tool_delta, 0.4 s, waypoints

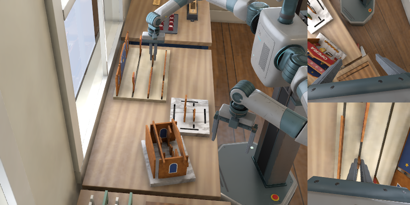R 29 1291 1910, 0 100 0, -100 0 8, 12. L 332 1085 1022, 0 100 0, 89 0 -46, 128. Base. Camera 1343, 2 65 76, 100 -3 0

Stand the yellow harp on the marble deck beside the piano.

R499500492500500499488 L499500500 B500500500
